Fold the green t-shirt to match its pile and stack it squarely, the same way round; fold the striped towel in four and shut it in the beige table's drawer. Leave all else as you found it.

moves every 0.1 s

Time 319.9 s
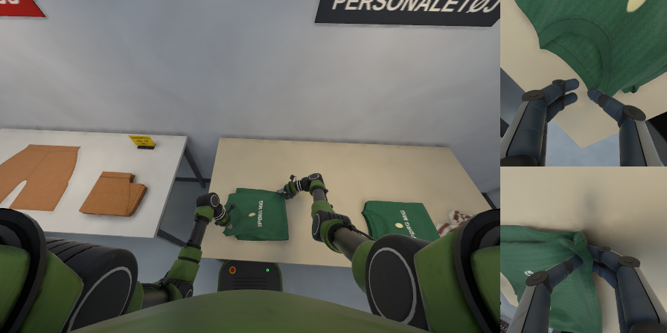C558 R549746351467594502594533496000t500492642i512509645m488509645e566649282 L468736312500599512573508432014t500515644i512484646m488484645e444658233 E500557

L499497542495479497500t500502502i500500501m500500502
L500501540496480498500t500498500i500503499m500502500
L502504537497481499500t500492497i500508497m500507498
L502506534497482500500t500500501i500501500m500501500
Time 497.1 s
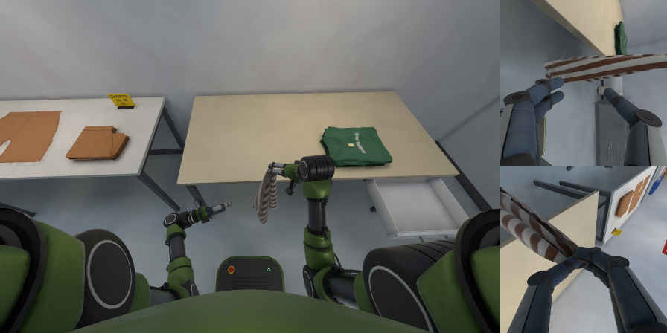C558 R522652340433559545432427495000t500492644i512498644m488503646e556658245 L470710322575547546557418492059t500539646i512463647m488463647e452657230 E500557

hold
hold
hold
hold
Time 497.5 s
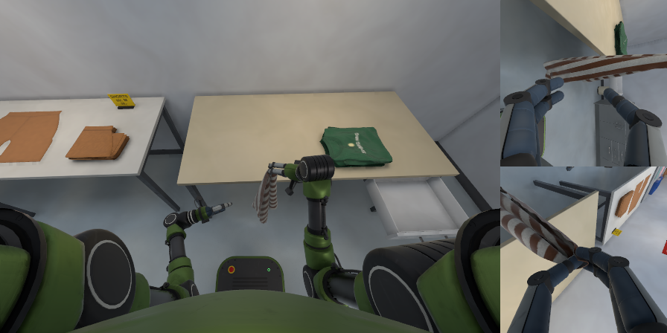C558 R522652340433559545432427495000t500492644i512498644m488503646e556658245 L470710322575547546557418492059t500539646i512463647m488463647e452657230 E500557

hold
hold
hold
hold
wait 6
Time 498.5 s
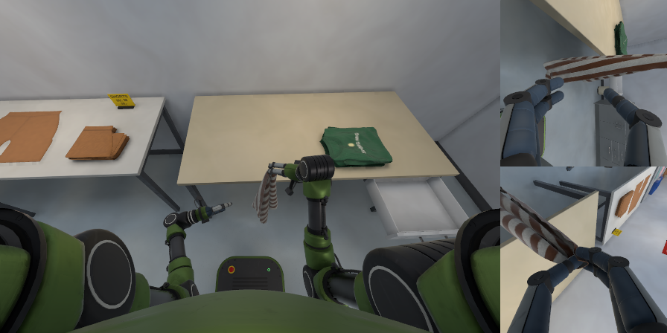C558 R522652340433559545432427495000t500492644i512498644m488503646e556658245 L470710322575547546557418492059t500539646i512463647m488463647e452657230 E500557

hold
hold
hold
hold
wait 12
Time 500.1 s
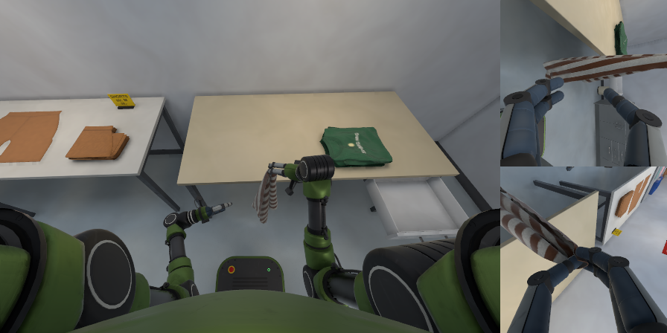C558 R522652340433559545432427495000t500492644i512498644m488503646e556658245 L470710322575547546557418492059t500539646i512463647m488463647e452657230 E500557

R500499499501496498500 L500500502493497497500
R500499499502492497500 L500502505485494495500
R500499499502489496500 L501502507480492493500
R500499499502488495500 L501503507478491492500
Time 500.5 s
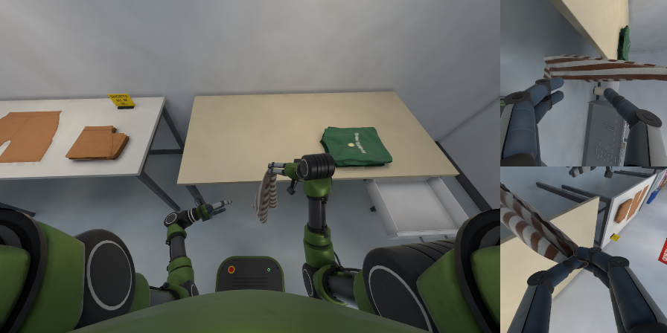C558 R522652340431560540430429488000t500492644i512498644m488503646e556658246 L470711324575550543552415508059t500539646i512463647m488463647e451657230 E500557

R501499499502488495500 L501502507478491491500
R501499499502488495500 L501503507477490491500
R501498499502488495500 L501502508477491492500
R500498499502488495500 L501503508478490492500
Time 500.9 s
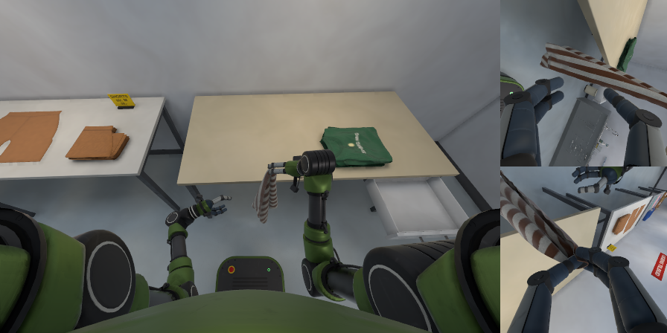C558 R522652340430564532429434476000t500492644i512497644m488503646e555658249 L470712327576553537541416536059t500539646i512463647m488463647e451657230 E500557

R500498499502488495500 L501503508478491492500
R500499499502488495500 L500503507478490492500
R500499499502488495500 L500502508478491492500
R500499499502488494500 L500502508478491492500
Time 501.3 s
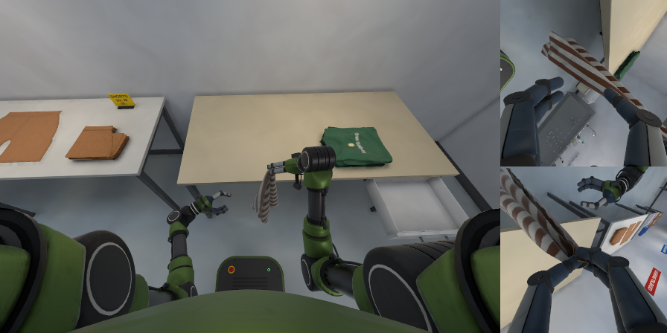C558 R522652339430567524429438465000t500492644i512497644m488503646e555657252 L470713329578555531528425560059t500539646i512463647m488463647e451657230 E500557

R500498499502488494500 L501503508478491492500
R500498499502488494500 L501503508478490492500
R500498499502488495500 L500503508478490492500
R500499499502488495500 L500503508478490492500
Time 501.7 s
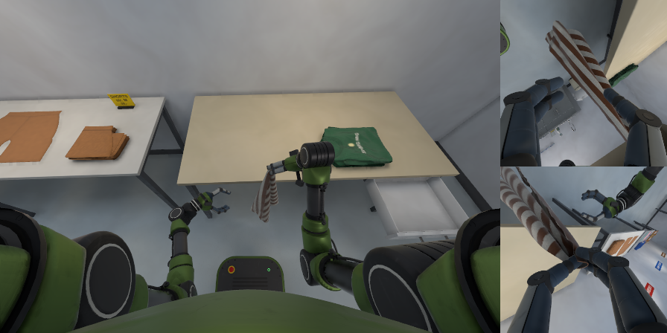C558 R522652339432571515431444454000t500492644i512497644m488503646e555657256 L470714332580554526514441580059t500539646i512463647m488463647e450657230 E500557

R500498499502488495500 L500503508477491492500
R500498499502488495500 L501503508477491492500
R500499499502488495500 L501503508477491492500
R500499499502488495500 L501503507478490492500
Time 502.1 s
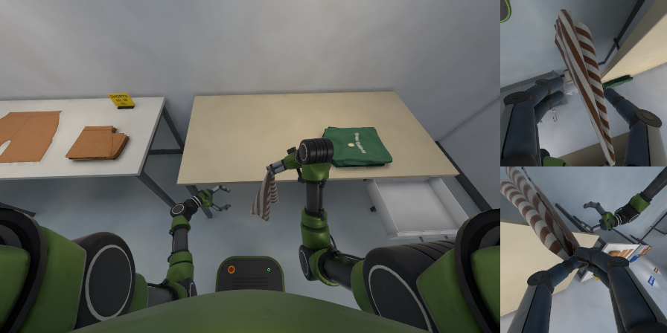C558 R522652339434575508435449444000t500492644i512497644m488503646e554656259 L471716335583552520501464593059t500539646i512463647m488463647e449657232 E500557

R499499499502489495500 L500503507478490492500
R499498499502489494500 L500503508478491492500
R500498499502489494500 L500503508478491492500
R500498499502489495500 L501503508479491492500
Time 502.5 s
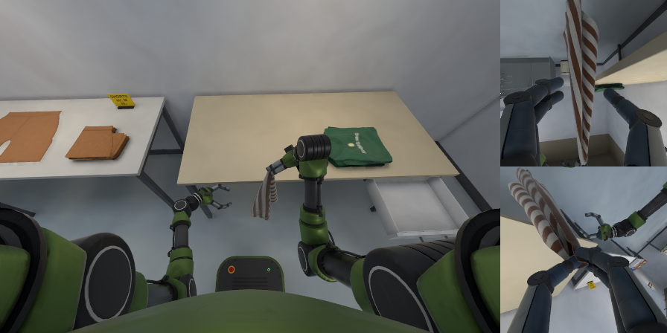C558 R522652339439579501440454435000t500492644i512497644m488503646e554656262 L471717338586549516488489599059t500539646i512463647m488463647e448658235 E500557

R500499499502492497500 L501502505485493495500
R500499498501495498500
R500499498 L500499500497499499500
hold
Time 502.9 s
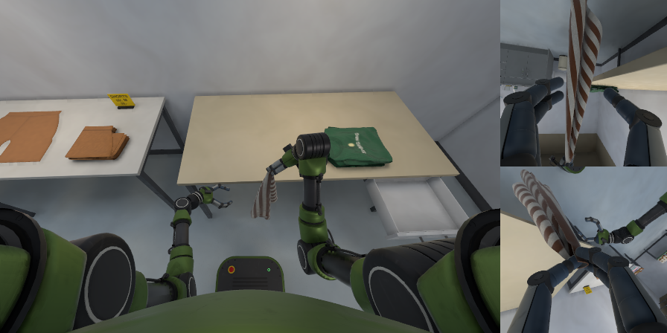C558 R522651339441581498443456431000t500492644i512497644m488503646e553656263 L471717339587547515483500599059t500539646i512463647m488463647e447658236 E500557

hold
hold
hold
hold
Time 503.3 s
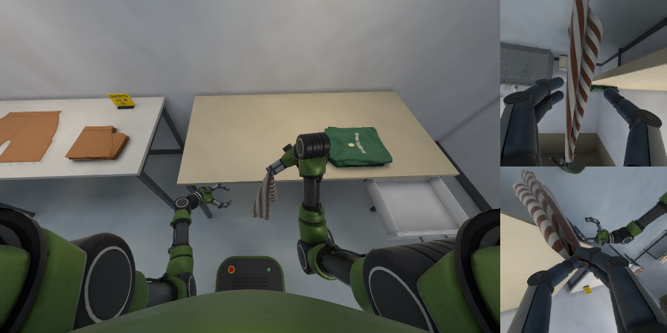C558 R522651339441581498443456431000t500492644i512497644m488503646e553656263 L471717339587547514483500599059t500539646i512463647m488463647e447658236 E500557

hold
hold
hold
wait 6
R498499500502502497500 L498499498500499500500
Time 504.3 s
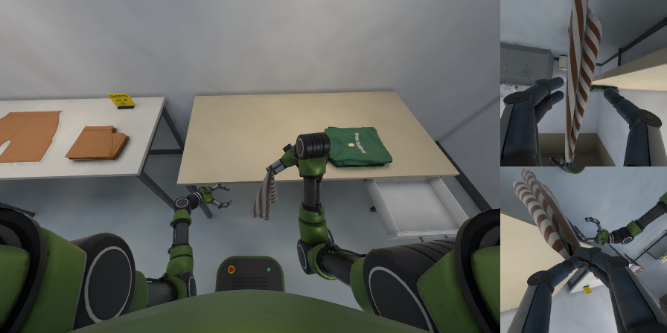C558 R522651339441581498442456431000t500492644i512497644m488503646e553656263 L471717339587547514483500599059t500539646i512463647m488463647e447658236 E500557

R496498500504504493500 L496499496500498501500
R495497500506506490500 L495499495500497501500
R494496500507506488500 L495498495500496501500
R494496500507506488500 L495498495500496500500
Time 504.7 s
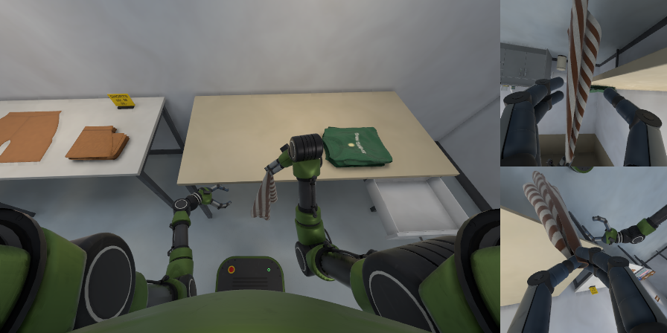C558 R521651339449586506435466432000t500492644i512497644m488503646e552656262 L469717338586548517481500598059t500539646i512463647m488463647e448658234 E500557

R494496501507506488500 L495498495500496500500
R494497501507506489500 L494499495500496500500
R494497501507506489500 L494499495500496500500
R494497500507506488500 L494499495500496501500
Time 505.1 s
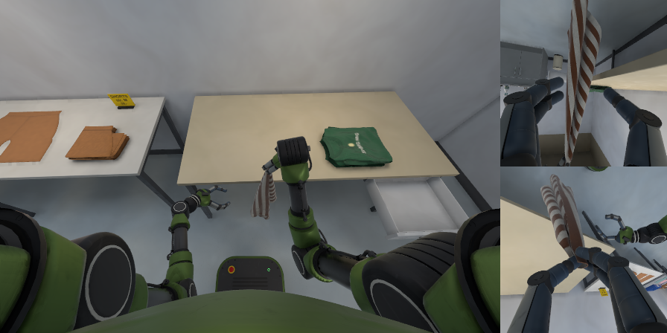C558 R519650340461591516427480435000t500492644i512497644m488503646e549656261 L468717337585548521476500597059t500539646i512463647m488463647e449657232 E500557

R494497500507506488500 L495498494500497501500
R494497501508506488500 L495498495500497501500
R494497501508506488500 L495498495500497500500
R494497501507505488500 L495498495500496500500
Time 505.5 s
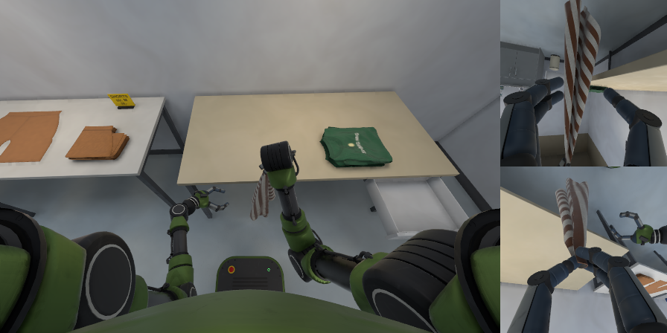C558 R517650341475593526421496439000t500492644i512497644m488503646e547656260 L466716335584549524472500596059t500539646i512463647m488463647e450657229 E500557

R494497501507505488500 L495498495500496500500
R494497501507505488500 L495498495500496500500
R494498500507505488500 L495499495500496500500
R494498500507504488500 L495499495500496501500
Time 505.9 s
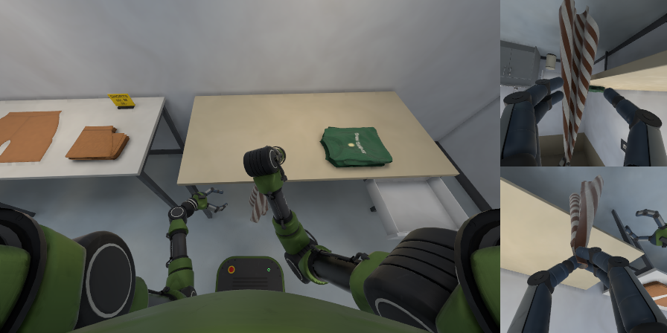C558 R516649342490593534418512444000t500492644i512497644m488503646e544656260 L464716334583549528468500595059t500539646i512463647m488463647e452657227 E500557

R494498501507504487500 L495498495500496501500
R494497501507504487500 L495498495
R494497501506504488500 L494498495500497500500
R494498501506503488500 L494498495500496500500
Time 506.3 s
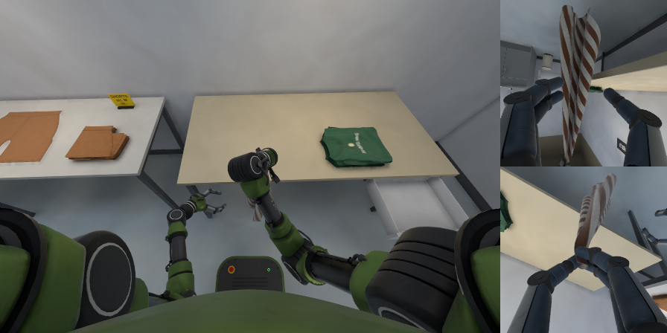C558 R514648343505591541418528450000t500492643i512498644m488503646e541655259 L462715333581549531464500593059t500539646i512463647m488463647e453656225 E500557

R495498501507502488500 L495498495500496500500
R495498501507502488500 L495498495500496501500
R495498501507502488500 L495499494500497501500
R494498501507502488500 L495499495500496501500
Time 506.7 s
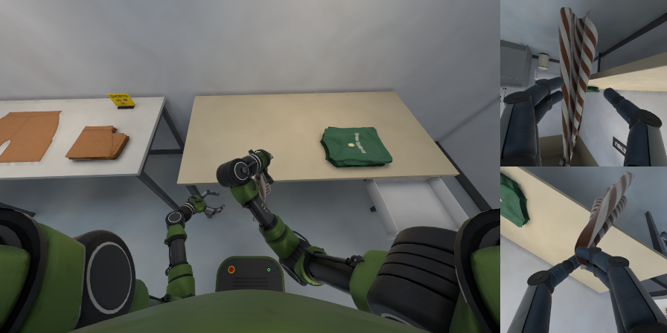C558 R512648344519586548422543454000t500492643i512498644m488503646e539655259 L460715331580550534460500592059t500539646i512463647m488463647e454655222 E500557

R494498501507501488500 L495499495
R495498501507501488500 L495498495500496500500
R496498501507500489500 L495498495500496500500
R497499500505500492500
